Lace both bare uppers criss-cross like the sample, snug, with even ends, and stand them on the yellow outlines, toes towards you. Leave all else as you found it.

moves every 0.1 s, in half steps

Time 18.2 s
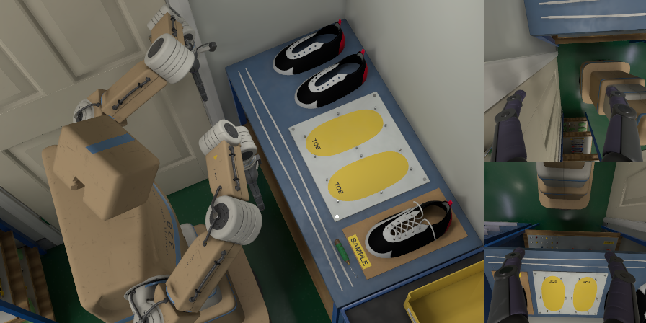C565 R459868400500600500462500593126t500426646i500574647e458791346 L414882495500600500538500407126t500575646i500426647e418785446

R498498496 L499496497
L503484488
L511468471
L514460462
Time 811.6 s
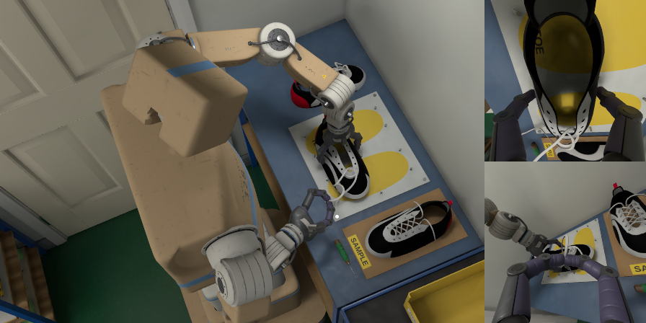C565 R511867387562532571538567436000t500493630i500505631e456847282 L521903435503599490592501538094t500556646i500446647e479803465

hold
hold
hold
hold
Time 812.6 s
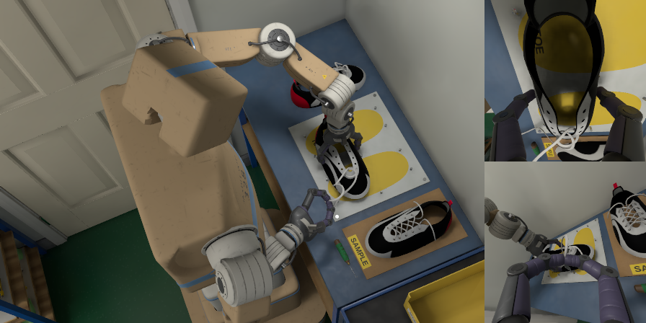C565 R511867387562532571538567436000t500493630i500505631e456847282 L521902435503599490593501538094t500556646i500446647e479803464

L499504502
L497506501
L497508501
L499510502
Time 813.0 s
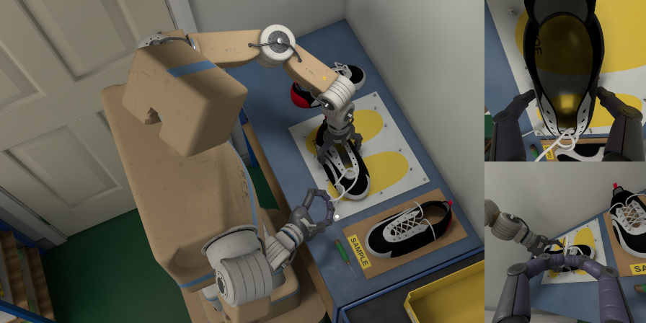C565 R511867387562532571538567436000t500493630i500505631e456847282 L521904436504599490593500538094t500556646i500446647e479804464

L498510499
L498510499
L497508501
L497508501
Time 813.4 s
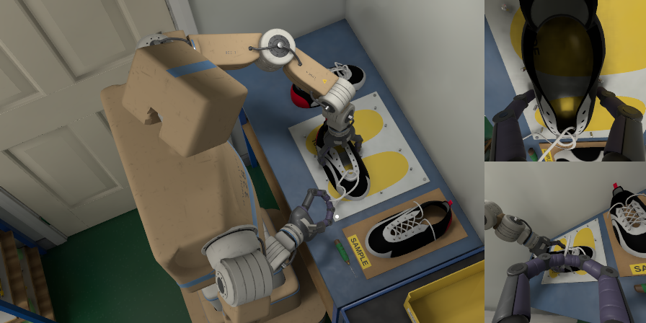C565 R511867387562532571538567436000t500493630i500505631e456847282 L521907436504599490593500538094t500556646i500445646e478805462

L497496501
Lt500486500i500524500
hold
hold
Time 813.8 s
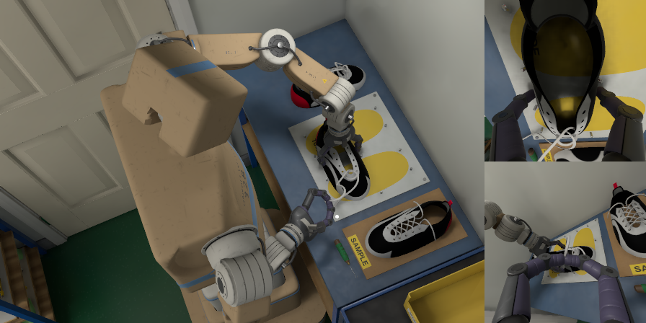C565 R511867387562532571538567436000t500493630i500505631e456847282 L521906436504599490593500538094t500556646i500446646e478805462

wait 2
Lt500492501i500513501
Lt500499500i500501500
Lt500502500i500498500
Lt500504500i500496500
Lt500509500i500491500
Lt500507500
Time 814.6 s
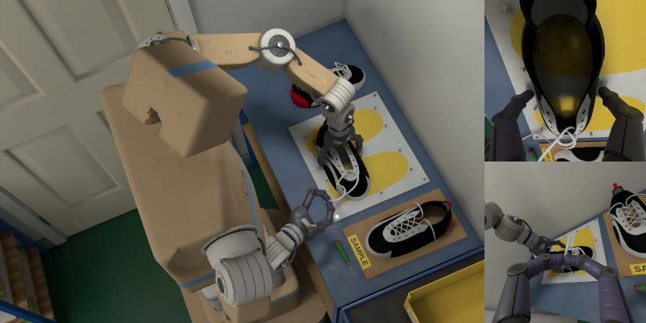C565 R511867387562532571538567436000t500493630i500505631e456847282 L521906436504599490593500538108t500564646i500439646e478805462

Lt500503500i500495500
L496498500
hold
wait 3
L497494501
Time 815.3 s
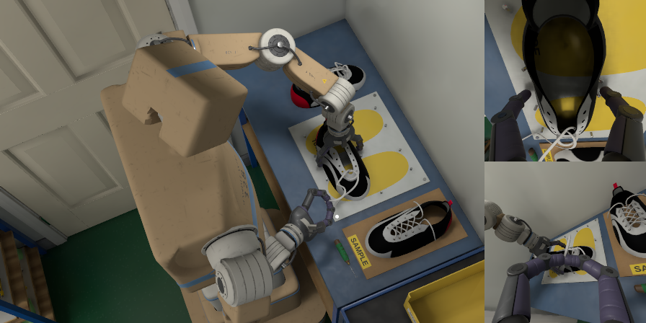C565 R511867387562532571538567436000t500493630i500505631e456847282 L521906436504599490593500538112t500565646i500436646e478805462

L497490501
L497474501
L497450501
L499424502
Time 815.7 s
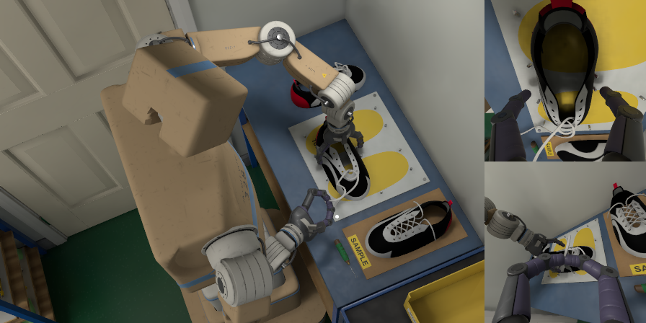C565 R511867387562532571538567436000t500493630i500505631e456847282 L521901436504599491593500538112t500565646i500436646e479802465

L497402501
L497404501
L498434499
L498462499
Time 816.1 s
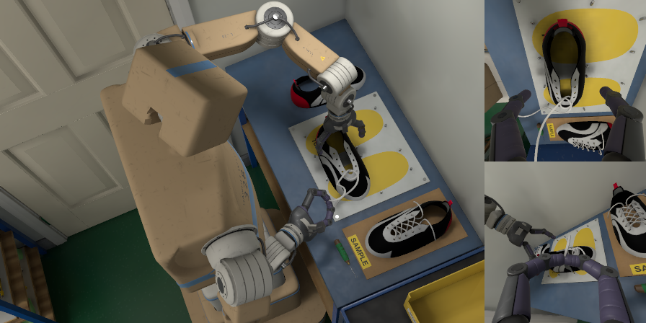C565 R511867387562532571538567436000t500493630i500505631e456846282 L521884436504599490593499538112t500565646i500436646e479791471

L497484501
hold
hold
hold
L497484498t500489500i500511500
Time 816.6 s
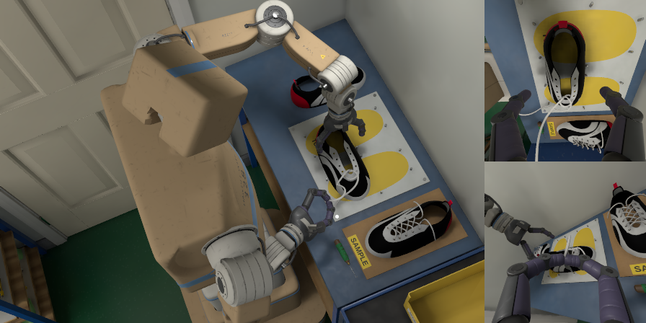C565 R511867387562532571538567436000t500493630i500505631e456847282 L521883436504599490593500538112t500564646i500436646e479790471

L500472500497496501500t500488500i500513500
L517484503479476504500t500489500i500512500
L534510509459454505500t500494500i500512500
L546524514449440504500i500513500
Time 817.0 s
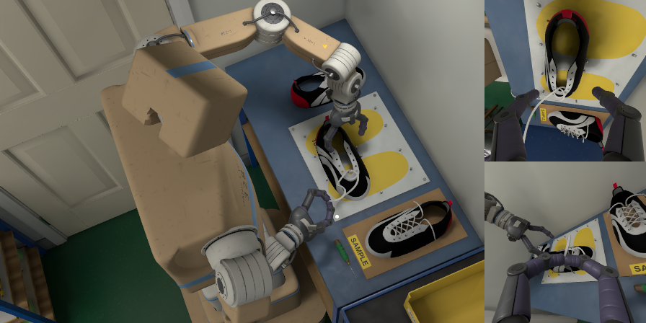C565 R511867386562532571538567436000t500493630i500505631e456847282 L526882436505596473582512556083t500551646i500452646e478792474

L545526518448436501500t500496500i500512500
R497498505498494492500 L537524516453440500500t500494500i500512500
R496500510496486479500 L528522512459448498500t500492500i500512500
R499500521494476464500 L516512505476470497500t500491500i500512500
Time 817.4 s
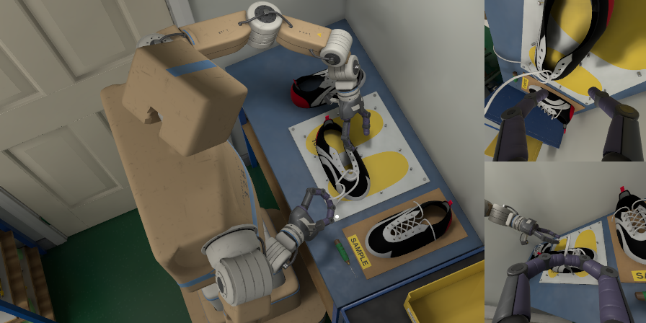C565 R511867388560528575549561438000t500493630i500505631e458846281 L534886438519584449555533576061t500544646i500466647e471804480

R500502531493466451500 L505504503492488498500t500492500i500512500
R500504538491456438500 L501498498498498499500t500489500i500512500
R501506540489450430500 Lt500488500i500511500
R502508546487444422500 Lt500488500i500505500
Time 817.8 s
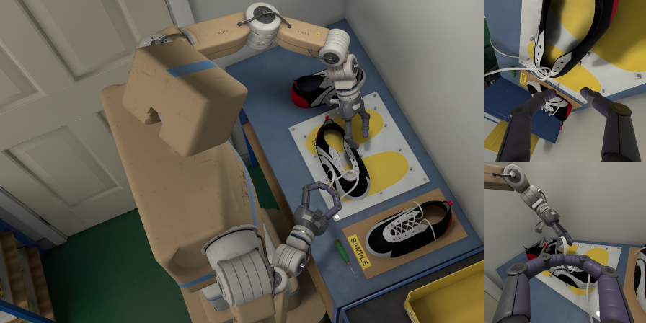C565 R511868397543511590586525456000t500493630i500505631e472846280 L535887438521583448554534577035t500531646i500479647e470805481

R500508549486442419500 Lt500488500i500504500
R501510552487444422500 Lt500499499
R501514552488446424500 Lt500496498i500510497
R500516547487452433500 Lt500498499i500502499
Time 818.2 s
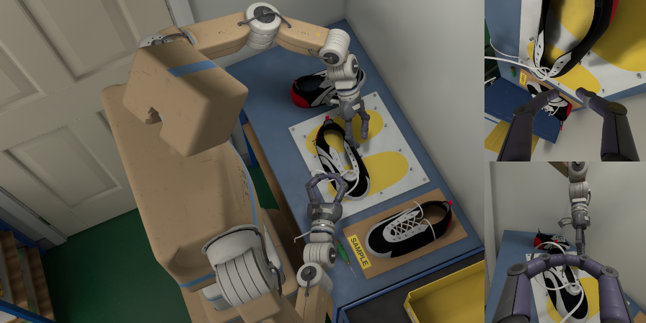C565 R511871408510505599595471492000t500493630i500504631e491844286 L535887438521583448554534577022t500524645i500485645e470805481

R498518541489458444500e582478550 Lt500492499i500507498
R498522534492470460500 Lt500489498i500511496
R496526526494482475500 Lt500499501i500496501
R495528516497492489500 Lt500500501i500498501
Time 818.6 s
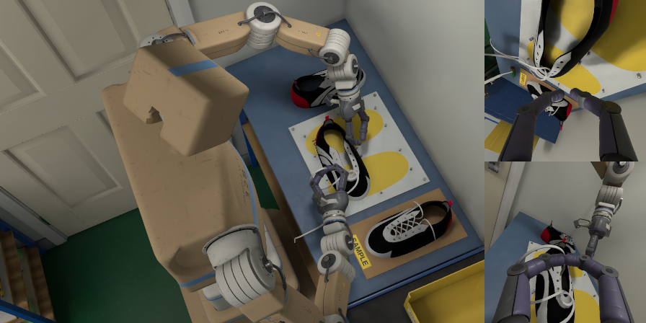C565 R511877414493510599585448511000t500493630i500504631e503841295 L535887438521583448554534577011t500517645i500489644e470805482

R494528510 Lt500503502i500491503
R495518504 Li500495502
hold
hold
